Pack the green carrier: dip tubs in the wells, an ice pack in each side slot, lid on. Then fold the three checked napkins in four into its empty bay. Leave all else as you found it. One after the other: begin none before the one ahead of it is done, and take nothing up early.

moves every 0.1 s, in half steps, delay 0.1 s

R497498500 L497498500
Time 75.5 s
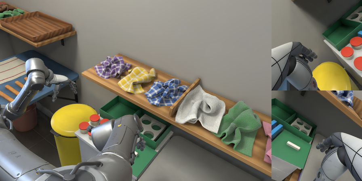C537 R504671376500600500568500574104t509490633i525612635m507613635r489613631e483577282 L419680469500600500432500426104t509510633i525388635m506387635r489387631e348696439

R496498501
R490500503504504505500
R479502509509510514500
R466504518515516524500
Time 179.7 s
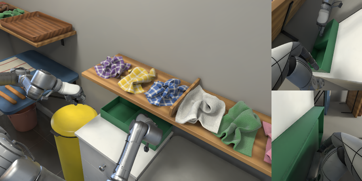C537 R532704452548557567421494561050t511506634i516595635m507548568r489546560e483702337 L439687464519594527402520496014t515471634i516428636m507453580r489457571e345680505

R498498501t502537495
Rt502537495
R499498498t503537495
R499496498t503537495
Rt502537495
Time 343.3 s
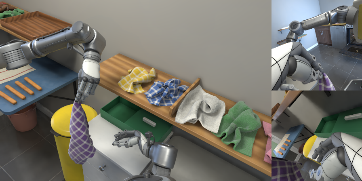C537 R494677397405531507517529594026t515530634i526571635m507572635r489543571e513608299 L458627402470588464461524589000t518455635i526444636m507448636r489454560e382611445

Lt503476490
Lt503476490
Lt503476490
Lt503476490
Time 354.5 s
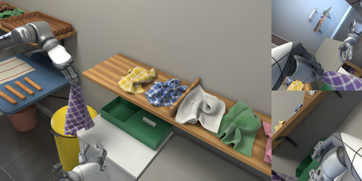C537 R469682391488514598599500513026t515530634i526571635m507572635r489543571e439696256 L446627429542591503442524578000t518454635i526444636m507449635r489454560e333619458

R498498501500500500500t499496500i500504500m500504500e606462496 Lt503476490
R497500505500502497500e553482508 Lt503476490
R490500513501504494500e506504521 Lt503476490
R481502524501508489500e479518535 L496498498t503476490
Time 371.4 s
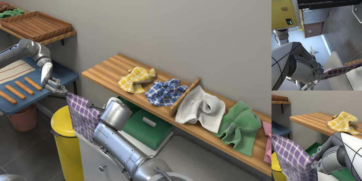C537 R478652408459587526532487594000t518547634i528555636m508552636r489547560e522594289 L429653444584550481522499598000t518455635i526444636m507449635r489454560e314647455

Rt502522491 Lt503476490
Rt502522491 Lt503476490
Rt502522491 Lt503476490
Rt502522491 Lt503476490
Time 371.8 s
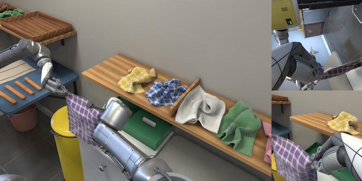C537 R478652408459587526532487594000t518546635i528555636m508551635r489547560e522594289 L429653444584550481522499598000t518455635i526444636m507449635r489454560e314647455

Rt502522491 Lt503476490
R497500497t502522491 L497500497t503476490
R495504497t502522491 L496502498t503476490
R491512495502502499500t502522491 L492508499t503476490
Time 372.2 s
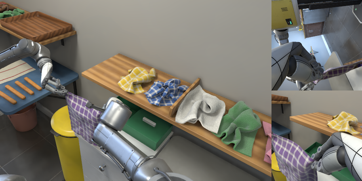C537 R478653408459587526532487594000t518546635i528555636m508551635r489547560e522594289 L429653444584550481522499598000t518455635i526444636m507449635r489454560e314647455

R488520495t502522491 L489514499t503476490
R488528495503502497500t502522490 L487520500t503476490
R486532499503502497500t502522490 L487524503t503476490
R486534499503504497500t502522490 L487528503t503476490
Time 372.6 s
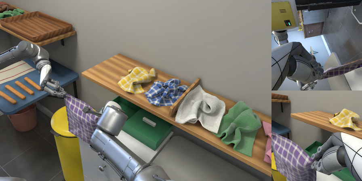C537 R476659407461588528533485593000t518546634i528554636m508551635r489547560e523602290 L426658444584550481522500598000t518455635i526444636m507449635r489454560e312649453

R490532500504504499500t502522490 L490526503t503476490
R493532504506504498500t502522491 L492526506t503476490
R498530510505504496500t502523491 L498526510t503476490
R505528516505504496500t502523491 L501526514t503476490
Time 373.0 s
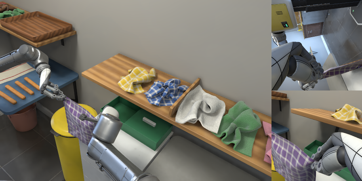C537 R475666409464588532536482592000t518546635i528554636m508551635r489547560e522613290 L425664446585550481522499598000t518455635i526444636m507449635r489454560e311652451

R511524522505506496500t502523491 L508524519t503476490
R513520525505506496500t502523490 L512520521t503476490
R515514524505504496500t503523490 L515514521500500500500t503476490
R517510524505504496500t503523490e496516521 L516510523t503476490
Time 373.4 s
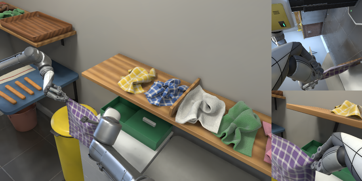C537 R477670414466587535538478590000t518546635i528554636m508551635r489547560e521619294 L428668451584550481522500598000t518455635i526444636m507449635r489454560e314654452

R519508523503504497500t503523490 L517508524t503476490
R517508524503504497500t503523490 L517508524t503476490
R517508524505504496500t503523490 L519508526t503476490
R517510524505504496500t503523491 L520510525t503476490
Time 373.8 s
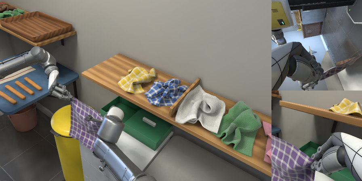C537 R482673421470587538540475588000t518545635i528554636m508551635r489547560e521622297 L432671457584550481522500598000t518455635i526444636m507449635r489454560e320654453

R516512523505504496500t503523491 L519512523t503476490e532496510
R518514522505504496500t503523491 L516514523t503476490
R516514520505504496500t502523490 L516514523t503476490
R515516521505504496500t503523490 L516514523t503476490
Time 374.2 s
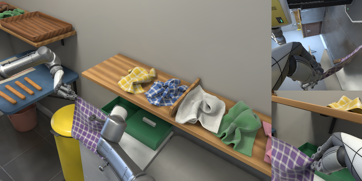C537 R486676426472587541541472587000t518546635i528554636m508551635r489547560e520627300 L436674462584550481522500598000t518455635i526444636m507449635r489454560e326654454

R514518520505504496500t503523490 L516516520t503476490
R514520520505506496500t503523490 L514520520t503476490
R515520519t503523490 L514520520t503476490
R512522518505504496500t503523490 L514522517t503476490
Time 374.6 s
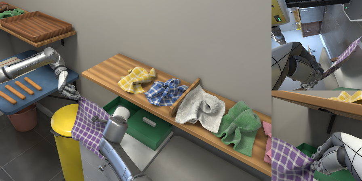C537 R489680430476586544543469585000t518546635i528554636m508551635r489547560e518634303 L439678467585550481522500598000t518455635i526444636m507449635r489454560e332654454

R513524515505504496500t503523490e487530513 L513524515t503476490
R510526512505506496500t503523490e486534511 L511526514t503476490
R509526511505506496500t503523491e484538508 L509526514t503476490
R505526509505504496500t503523491e482540507 L508524509t503476490
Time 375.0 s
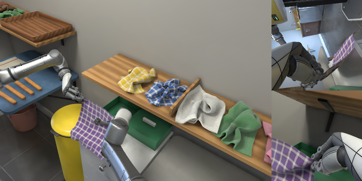C537 R492687434480586548546465582000t518545635i528554636m508551635r489547560e515640305 L442685470585550481522500598000t518455635i526444636m507449635r489454560e337655454

R505522506505504496500t503523490e484534505 L505520506t503476490
R503518503t503523490 L503516503t503476490
R501510502503502497500t503523490 L501510502t503476490
R500504500t503523490 L502504499t503476490
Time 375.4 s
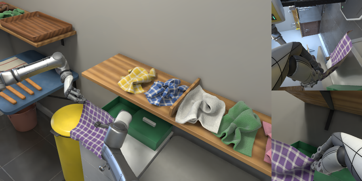C537 R493690435482585550546463580000t518545635i528554636m508551635r489547560e512646305 L443688471584550481522500598000t518455635i526444636m507449635r489454560e339656454

Rt503523490 Lt503476490
Rt503523490 L499498498t503476490
Rt503523491 Lt503476490
Rt503523491 L499498498t503476490
Rt503523491 Lt503476490
Rt503523490 Lt503476490
Rt503523490 Lt503476490
Rt503523490 Lt503476490
Rt503523490 L503498503t503476490
R500498500t503523490 L506498508t503476490
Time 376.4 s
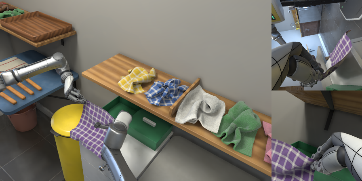C537 R493690435482585550546462580000t518545635i528554636m508551635r489547560e512646305 L443688472584550481522500598000t518455635i526444636m507449635r489454560e340656454

R501500502503502500500t503523490 L513498515t503476490
R501502502504502499500t503523491 L515498521t503476490
R500506500506502498500t503523491 L511500517t503476490
R500510500505502496500t503523491 L506504508t503476490
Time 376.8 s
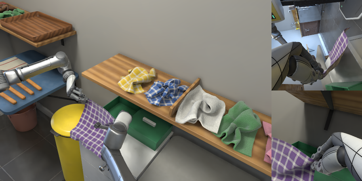C537 R493691436483584552547461579000t518545635i528554636m508551635r489547560e511649304 L446688476585550481522500598000t518455635i526444636m507449635r489454560e345654455

R499516498505502496500t503523490 L499514498t503476490
R497518497506502495500t503523490 L495520494t503476490
R497520497505502496500t503523490 L492524491t503476490
R499520498505502496500t503523490 L493522488t503476490
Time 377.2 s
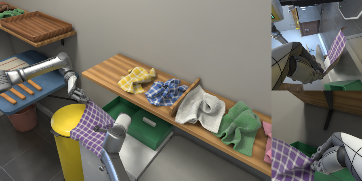C537 R493695436487582555547456577000t518545635i528554636m508551635r489547560e507656303 L445693476584550481522500598000t518455635i526444636m507449635r489454560e346655454

R499516498t503523491 L490522485t503476490
R499518496502502496500t503523491 L489520483t503476490
R499516496502502496500t503523491 L489518483t503476490
R499516496505502496500t503523490 L489518483t503476490e495506497
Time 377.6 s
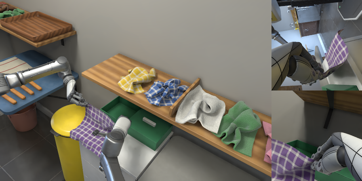C537 R493699436489582556546454576000t518546635i528554636m508551635r489547560e503661302 L444697473584550481522500598000t518455635i526444636m507449635r489454560e343659452

R496514493505502496500t503523490 L490516482500502500500t503476490
R493512488503502495500t503523490 L490516482t503476490
R490510485505502493500t503523491e487520490 L492516484500504503500t503476490
R489512483505502493500t503523491e484522487 L490514485t503476490
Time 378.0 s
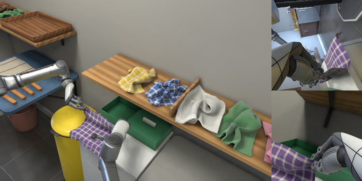C537 R492702434493580559546450573000t518545635i528554636m508551635r489547560e500666300 L442702469584551480523500597000t518455635i526444636m507449635r489454560e341660451

R492512484503502495500t503523491e481524487 L490512485501504502500t503476490
R490512485502502496500t503523490e480524488 L489512483t503476490
R490512485503500497500t503523490e481522490 L489512483500502500500t503476490
R487514485503500497500t503523490e481522487 L490512485500502500500t503476490
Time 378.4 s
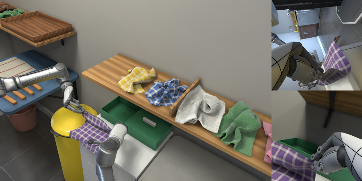C537 R491704432496580561545447572000t518546635i528554636m508551635r489547560e496671296 L440704467583551479525500597000t518455635i526444636m507449635r489454560e339662450

R489512483503502495500t503523491e480520488 L490512485501502502500t503476490
R489512483t503523491 L489512483501502502500t503476490
R490512485503500497500t503523491 L489512483t503476490
R489514483503500497500t503523490 L489512483500502500500t503476490
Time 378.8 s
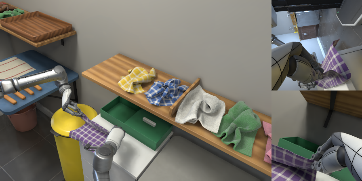C537 R488707429499578562544445571000t518546635i528554636m508551635r489547560e492675293 L438707464582552478526500597000t518455635i526444636m507449635r489454560e336663448

R489512483502500496500t503523490 L489510483500504500500t503476490
R487510485502502496500t503523490 L489510483t503476490
R487510485503502497500t503523491 L489510483500502503500t503476490
R487510485503500497500t503523491 L489510483t503476490
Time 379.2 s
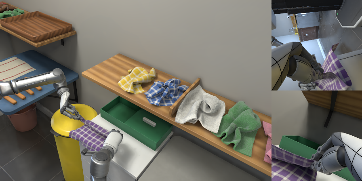C537 R486710426501577563543443569000t518546635i528554636m508551635r489547560e488679290 L436710461582552476528500596000t518455635i526444636m507449635r489454560e334665447

R489510483503500495500t503523491 L488510482500502500500t503476490
R490510482t503523490 L488510482500502500500t503476490
R488510482503502497500t503523490 L489510483501502502500t503476490
R489508483505502496500t503523490 L490508482t503476490
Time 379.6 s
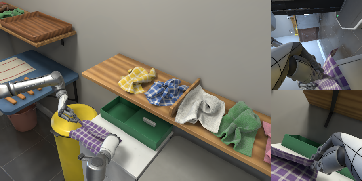C537 R484713422503576565542440568000t518546635i528554636m508551635r489547560e483682286 L433713457581553475529500596000t518455635i526444636m507449635r489454560e332667445

R488510482503500495500t503523491e481516487 L489508480500504500500t503476490
R489510483503500495500t503523491e484512487 L488508482500504500500t503476490
R489510483503502495500t503523490e480514488 L490508485t503476490
R490508485t503523490e476514489 L491508486501502502500t503476490
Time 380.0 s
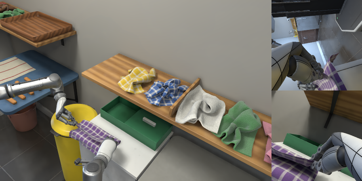C537 R482715419506574567540437566000t518546635i528554636m508551635r489547560e479685283 L431715454580554474531500595000t518455635i526444636m507449635r489454560e329668444

R491506486503500497500t503523490e480512491 L491506486t503476490
R492502491503500497500t503523490 L493504488t503476490
R495502494503500497500t503523490 L494502492500502500500t503476490
R496502495t503523490 Lt503476490
